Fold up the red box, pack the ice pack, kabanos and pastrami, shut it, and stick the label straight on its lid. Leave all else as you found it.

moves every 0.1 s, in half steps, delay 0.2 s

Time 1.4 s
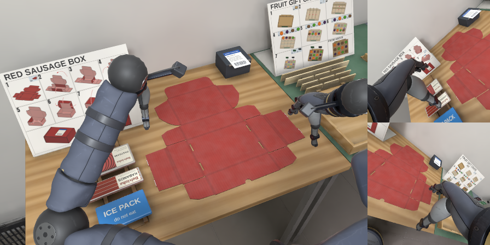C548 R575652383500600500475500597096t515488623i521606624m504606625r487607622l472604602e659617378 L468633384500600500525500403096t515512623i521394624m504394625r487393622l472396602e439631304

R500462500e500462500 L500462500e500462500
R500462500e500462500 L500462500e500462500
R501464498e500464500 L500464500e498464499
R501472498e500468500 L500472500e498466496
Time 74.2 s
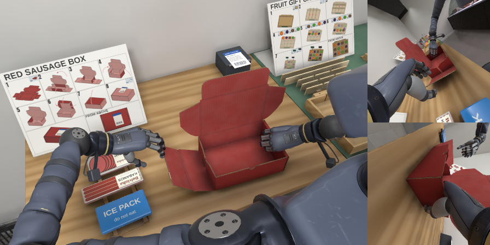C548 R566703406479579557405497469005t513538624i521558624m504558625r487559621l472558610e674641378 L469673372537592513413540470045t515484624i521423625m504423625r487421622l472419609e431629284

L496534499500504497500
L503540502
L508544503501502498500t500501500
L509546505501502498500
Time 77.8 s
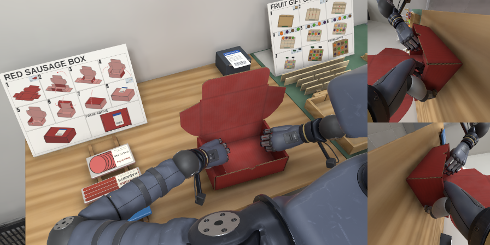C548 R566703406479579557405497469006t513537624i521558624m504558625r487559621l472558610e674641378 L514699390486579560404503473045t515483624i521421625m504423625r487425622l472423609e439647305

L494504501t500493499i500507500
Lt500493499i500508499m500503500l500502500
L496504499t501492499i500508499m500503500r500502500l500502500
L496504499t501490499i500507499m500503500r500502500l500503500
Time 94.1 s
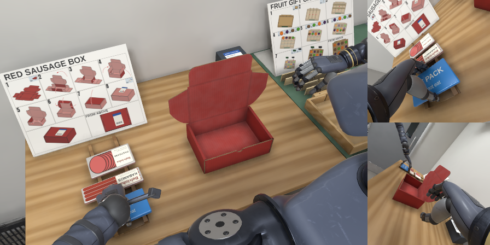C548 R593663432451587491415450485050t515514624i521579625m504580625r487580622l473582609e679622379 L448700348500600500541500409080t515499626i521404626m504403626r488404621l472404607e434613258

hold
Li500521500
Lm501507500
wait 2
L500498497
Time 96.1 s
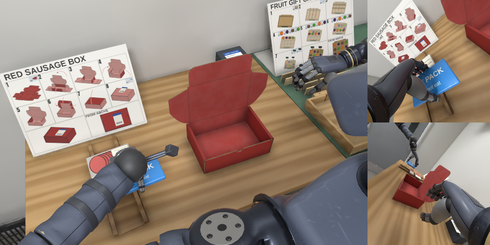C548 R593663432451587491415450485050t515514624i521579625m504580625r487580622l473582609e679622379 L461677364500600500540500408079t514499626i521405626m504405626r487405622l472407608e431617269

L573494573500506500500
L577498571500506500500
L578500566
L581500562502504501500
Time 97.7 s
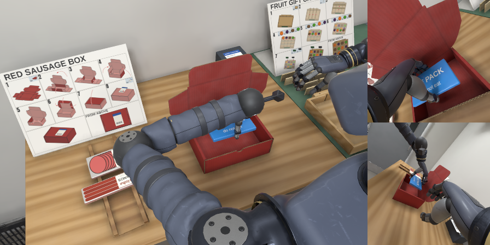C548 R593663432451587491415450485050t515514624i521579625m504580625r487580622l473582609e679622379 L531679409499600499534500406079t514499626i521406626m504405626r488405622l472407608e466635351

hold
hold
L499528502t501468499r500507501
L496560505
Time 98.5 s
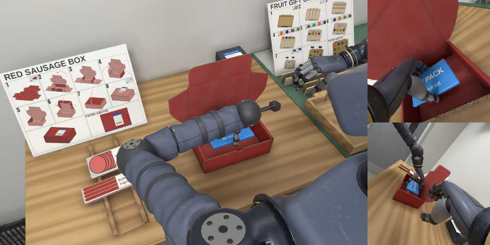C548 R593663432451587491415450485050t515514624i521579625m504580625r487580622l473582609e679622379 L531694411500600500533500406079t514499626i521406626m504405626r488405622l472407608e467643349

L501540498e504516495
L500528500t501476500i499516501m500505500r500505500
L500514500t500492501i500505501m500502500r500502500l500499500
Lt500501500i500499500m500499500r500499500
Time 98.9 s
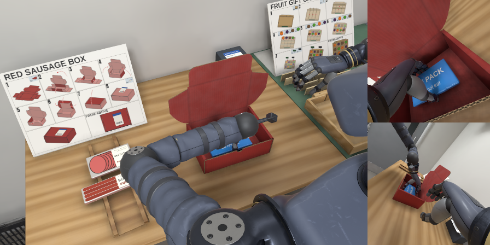C548 R593663432451587491415450485050t515514624i521579625m504580625r487580622l473582609e679622379 L531703411500600500533500406079t514500626i521406626m504405626r488405622l472407608e468647348

Lt500502500i500498500m500497500r500497500l500498499
Lt500502500i500497500m500496500r500496500l500497499
hold
hold
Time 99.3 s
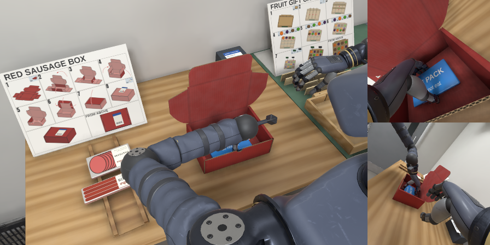C548 R593663432451587491415450485050t515514624i521579625m504580625r487580622l473582609e679622379 L531704410500600500534500406084t514503625i521403626m504403626r488403622l472406607e468647348

hold
Lm500499500
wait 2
L498454499
L498408499t501500499i500502499m500503499r500503500l500503501
L495392493t501492499i500510499m500511499r500511500l500504502e483446512
L488398486t500492499i500510499m500511499r500511500l500503501e478446505
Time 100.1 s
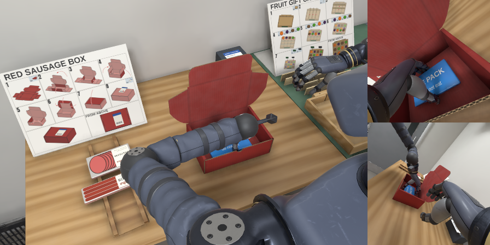C548 R593663432451587491415450485050t515514624i521579625m504580625r487580622l473582609e679622379 L531700410500600500534500406087t514504625i521402626m504400626r488401622l472404606e468646348

L466418478t500499500i500501500m500501500r500505500l500502501e461456487
L442442470t500486500i500507500m500505500r500502500l500503501
L422466464t500497500i500503500m500501500
L407482460t501484499i500511500m500506500
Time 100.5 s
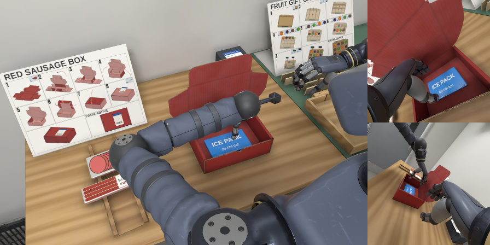C548 R593663432451587491415450485050t515514624i521579625m504580625r487580622l473582609e679622379 L525677407500600500534500406073t515498625i521409625m504409625r488411622l472408608e459633346

L404490457t500504499i500499500m500501500
L404490457e431480410
L404492457e437476405
L404490457t500503500i500498500e445480398
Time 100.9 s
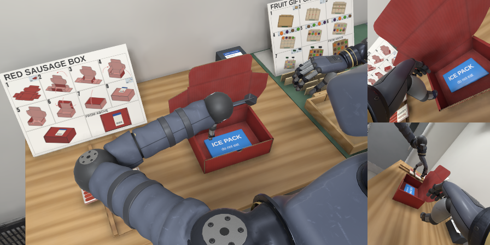C548 R593663432451587491415450485050t515514624i521579625m504580625r487580622l473582609e679622379 L508673399500600500534500406055t516486624i521418625m504413625r488412622l472410609e447632333

L405492456500496500500e455478399
L405494453500494500500
L407496450500494500500
L407498450500494500500
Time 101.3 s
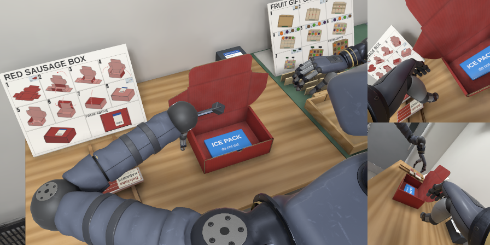C548 R593663432451587491415450485050t515514624i521579625m504580625r487580622l473582609e679622379 L486671390500600500535500406065t515494624i521413625m504413625r488412622l472410609e434627311

L407504453498494499500
L407512457500494500500
L406522464500496500500
L406530467
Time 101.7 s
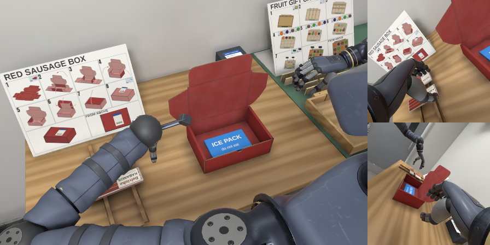C548 R593663432451587491415450485050t515514624i521579625m504580625r487580622l473582609e679622379 L465671379500600500539500408065t515494624i521413625m504413625r488412622l472410609e430622288

L408536471
L416540474
L444548481
L473552492
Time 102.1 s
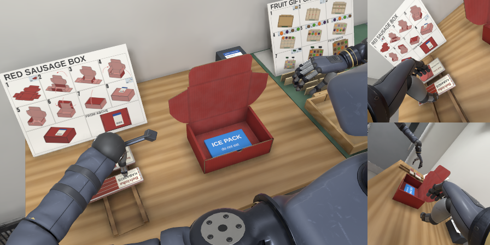C548 R593663432451587491415450485050t515514624i521579625m504580625r487580622l473582609e679622379 L444677372500600500540500408065t515494624i521413625m504413625r488412622l472410609e430618272

L490538497
L497518500
L500506500
hold
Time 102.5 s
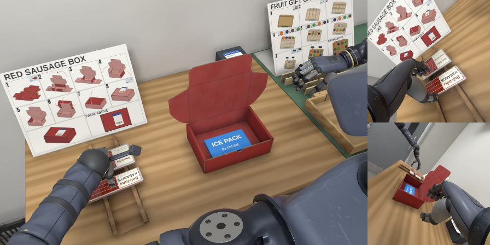C548 R593663432451587491415450485050t515514624i521579625m504580625r487580622l473582609e679622379 L436687369501600500540500408065t515494624i521413625m504413625r488412622l472410609e431618270

hold
hold
L501520498
L501542498
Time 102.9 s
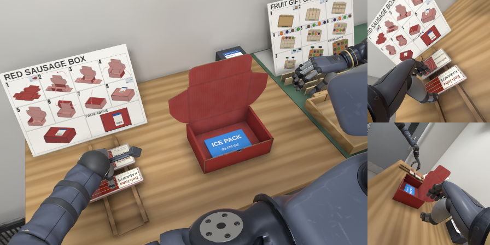C548 R593663432451587491415450485050t515514624i521579625m504580625r487580622l473582609e679622379 L436688369500600500540500408065t515494624i521413625m504413625r488412622l472410609e431619270

L498546499500498500500
L498540499
L500532500
L500524500
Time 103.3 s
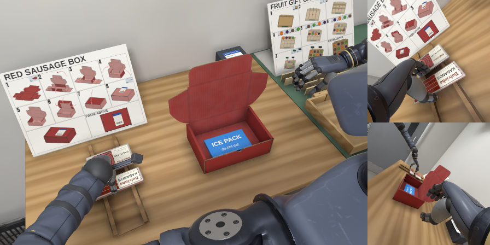C548 R593663432451587491415450485050t515514624i521579625m504580625r487580622l473582609e679622379 L436696369500600500541500409065t515494624i521413625m504413625r488412622l472410609e431621271

L500512500
hold
hold
Lt500495500i500504500m500504500r500503500l500505500
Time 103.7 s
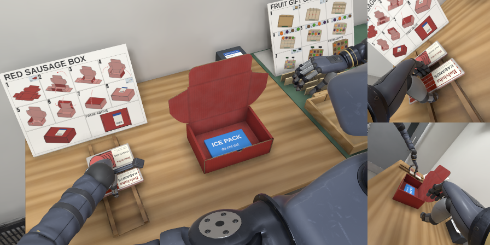C548 R593663432451587491415450485050t515514624i521579625m504580625r487580622l473582609e679622379 L436700369500600500541500409065t515494624i521413625m504413625r488412622l472410609e431622273

Lt500494500i500507500m500507500r500507500l500508500
Lt500490500i500505500m500502500l500505500
Lt501478497i500510499m500505499r500507500l500504500
L500500500t500501500i500501500m500504500r500505500l500504500
Lt500499500i500502500m500500501r500501500
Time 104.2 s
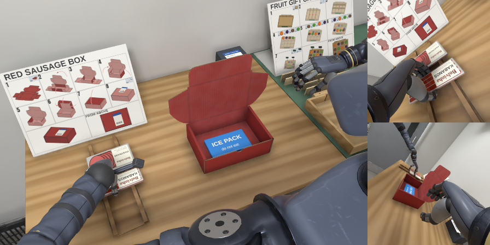C548 R593663432451587491415450485050t515514624i521579625m504580625r487580622l473582609e679622379 L436700369500600500541500409052t515485624i521418625m504418625r488418622l472418609e431622273

Lt500485498i500509499m500503500r500502499
Lt502468493i500515498m500505499r500503499
Lt502463490i500518497m500509498r500504499
Li499519497
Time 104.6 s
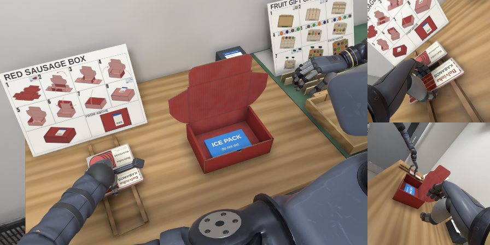C548 R593663432451587491415450485050t515514624i521579625m504580625r487580622l473582609e679622379 L436700369500600500541500409051t515486624i521419625m504419625r488419622l472421609e431622273

Lt502464490i499521497m500511498l500502500
Lt502467491i499520497
Lt501470492i500519497m501510498
L500496500t501474495i500515498m501508499r500503500
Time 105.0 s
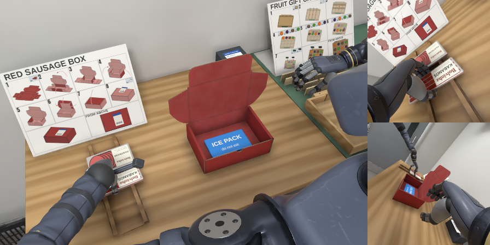C548 R593663432451587491415450485050t515514624i521579625m504580625r487580622l473582609e679622379 L436700369500600500541500409050t516484624i520419625m503419625r487419621l472423609e431622273

L503476500t500477495i500514498
L508454503t500478496m500507499
L523436510t500480497i500513499m500506499
L542426518i500512499
L555428523t500478496e495494522
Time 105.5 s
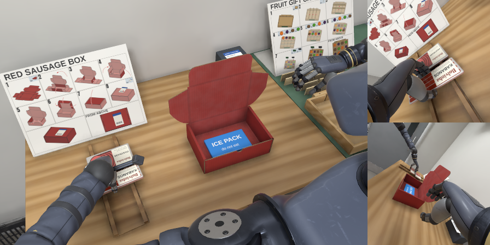C548 R593663432451587491415450485050t515514624i521579625m504580625r487580622l473582609e679622379 L437695369500600500541500409050t515485624i521419625m504419625r487419622l472423609e431621272

L565434528500502500500t500476495i500513498e494496536
L572448531t501475495i500514498m500507499
L578464533500504500500t501474494i500515498
L586480537500506500500t501473494m500508498
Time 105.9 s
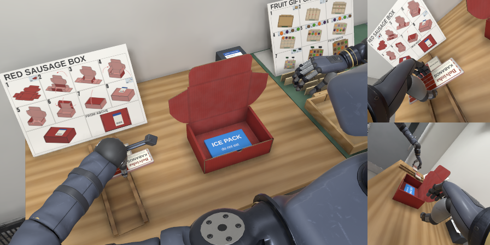C548 R593663432451587491415450485050t515514624i521579625m504580625r487580622l473582609e679622379 L450678375500600500541500409050t515485624i521419625m504419625r487419622l472423609e430620279

L592492539500506500500
L592496542500506500500
L595498541500506500500e517518598
L595500541500504500500
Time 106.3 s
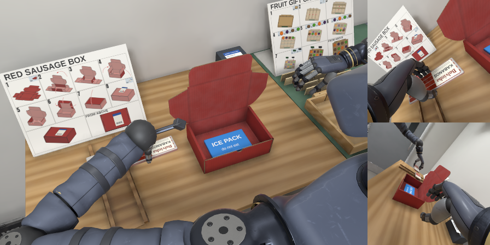C548 R593663432451587491415450485050t515514624i521579625m504580625r487580622l473582609e679622379 L467675382500600500537500407050t515485624i521420625m504419625r487419622l472423609e430624292

L593502540500504500500
L593504540
L593506540500502500500
L593508540e554516593
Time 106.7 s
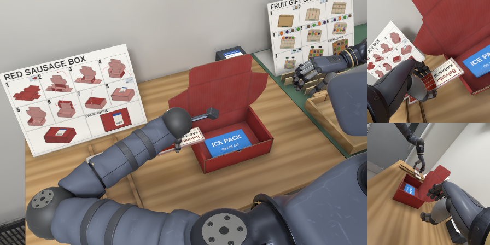C548 R593663432451587491415450485050t515514624i521579625m504580625r487580622l473582609e679622379 L488675391500600500534500406050t515485624i521419625m504419625r487419622l472423609e435629313

L593508540e562514589
L593508540e567514583
L593510540e572514577
L589510539e574512568
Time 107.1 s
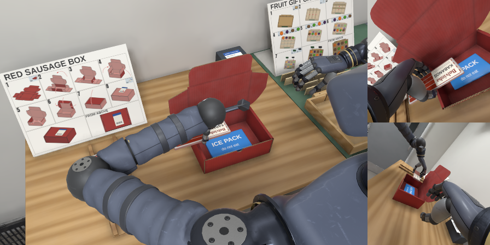C548 R593663432451587491415450485050t515514624i521579625m504580625r487580622l473582609e679622379 L509677400500600500533500406050t515485624i521419625m504419625r487419622l472423609e448633334

L580508535e568510556
L552504521e542504533
L521500509
hold
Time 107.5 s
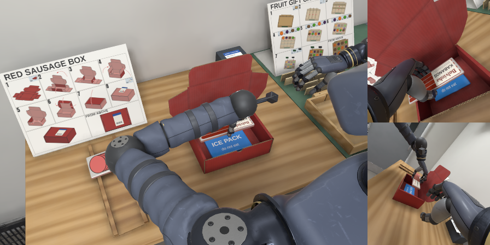C548 R593663432451587491415450485050t515514624i521579625m504580625r487580622l473582609e679622379 L528679408500600500533500406050t515485624i521419625m504419625r487419622l472423609e464636349

hold
hold
hold
L500526503
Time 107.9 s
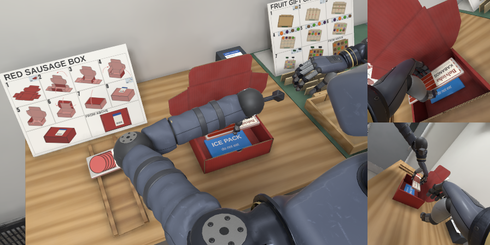C548 R593663432451587491415450485050t515514624i521579625m504580625r487580622l473582609e679622379 L531679410500600500533500406050t515485624i521419625m504419625r487419622l472423609e466636351

L501552506
L499562504
L499560502
L498554499
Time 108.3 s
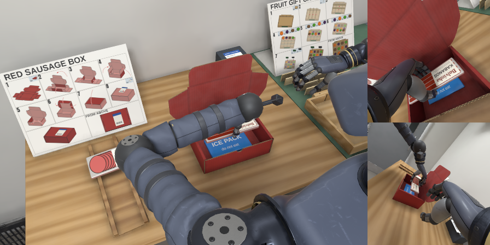C548 R593663432451587491415450485050t515514624i521579625m504580625r487580622l473582609e679622379 L531685410500600500533500406050t515485624i521420625m504419625r487419622l472423609e467639350

L501542498
L500532500e502510497
L500524500t500480496i499511498m501505499r501503500e501504498
L500512500t500493500i500504500m500502500r500501500
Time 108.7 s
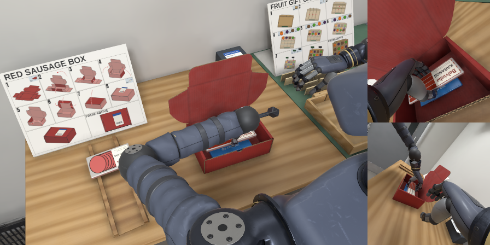C548 R593663432451587491415450485050t515514624i521579625m504580625r487580622l473582609e679622379 L531697410500600500533500406050t515485624i521419625m504419625r487419622l472423609e468645348

Lt500501500i500499500m500499500r500499500l500499500
Lt500502500i500498500m500498500r500498500l500497500
Lt500503500i500497500m500497500r500496500l500496500
Lt500504500i500496500m500496500r500495500l500495500
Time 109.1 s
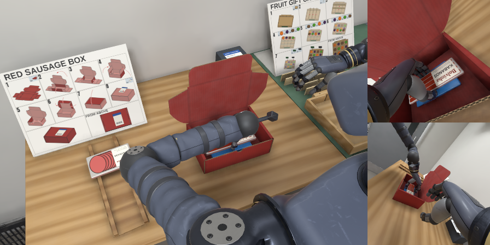C548 R593663432451587491415450485050t515514624i521579625m504580625r487580622l473582609e679622379 L531700411500600500533500406052t515486625i521419626m504418625r487419622l472423609e468646348

L498500499t500509500i500493500m500493500r500494500l500488499
Lt500507500i500496500m500495500
Lt500504500l501494500
hold
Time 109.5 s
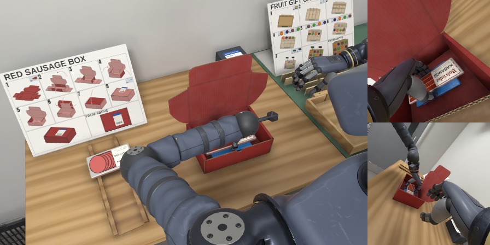C548 R593663432451587491415450485050t515514624i521579625m504580625r487580622l473582609e679622379 L531700411500600500533500406062t515491625i521413626m504413625r487413622l472415609e468646348

hold
hold
L500454500
L497410498t500505500i500495500m500495500r500495500l499494498
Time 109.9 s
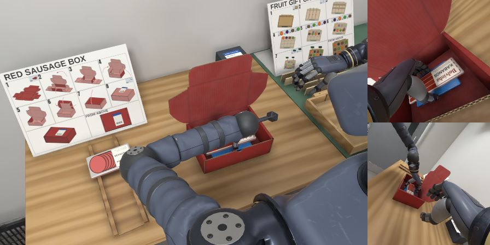C548 R593663432451587491415450485050t515514624i521579625m504580625r487580622l473582609e679622379 L531700410500600500533500406069t515495625i521411625m504411625r487411622l473411609e468646348

L490396490t500513500i500487500m500487500r500486500l499487495e478448508
L479406481t500516499i500484499m500484500r500483500
L454430474
L430458466l499494497
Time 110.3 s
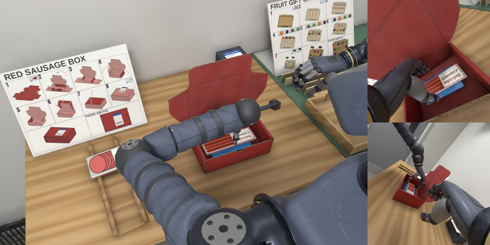C548 R593663432451587491415450485050t515514624i521579625m504580625r487580622l473582609e679622379 L530685410500600500533501406081t515501625i521405626m504405626r487405622l472405607e465639349

L414476460
L405486459e427480425
L403490459e429476416
L403490459
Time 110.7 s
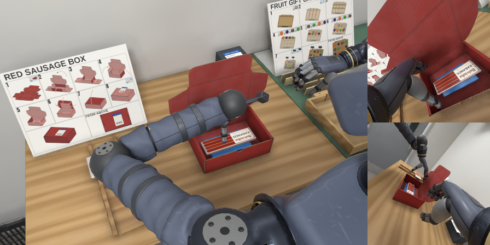C548 R593663432451587491415450485050t515514624i521579625m504580625r487580622l473582609e679622379 L513673401500600501533501406096t515512623i521396625m504394625r487393622l472396603e449632336

L403492462
L403492465498498499500
L401492470498494499500
L399494476500494500500
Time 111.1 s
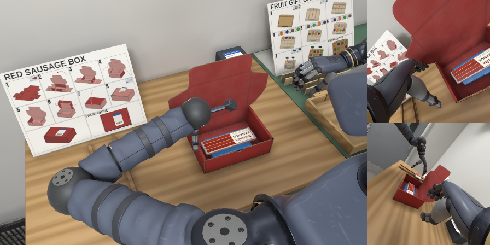C548 R593663432451587491415450485050t515514624i521579625m504580625r487580622l473582609e679622379 L491671393500600500533500406096t515512623i521396625m504394625r487393622l471396602e436628315

L397498482500494500500e477476419
L397502488500494500500
L398508496500494500500
L399516505
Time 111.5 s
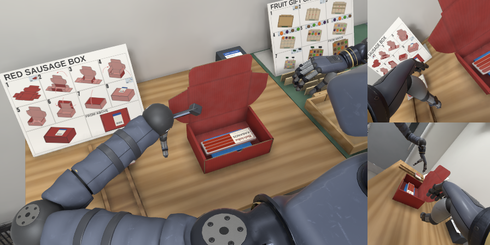C548 R593663432451587491415450485050t515514624i521579625m504580625r487580622l473582609e679622379 L469670388500600500538500407096t515512623i521396625m504394625r487393622l471396602e431624297

L400524510499496502500
L402532515
L405536517502500501500
L414538516
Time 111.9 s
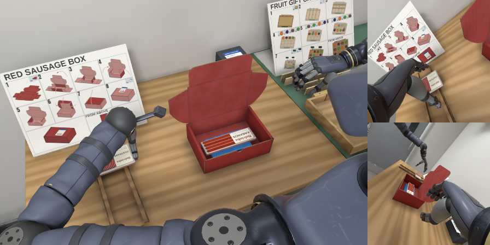C548 R593663432451587491415450485050t515514624i521579625m504580625r487580622l473582609e679622379 L447675390500600499540499408096t515512623i521396625m504394625r487393622l471396602e430623291

L441546510
L473552505e501506508
L493536502e501502506
L499514502e502506501
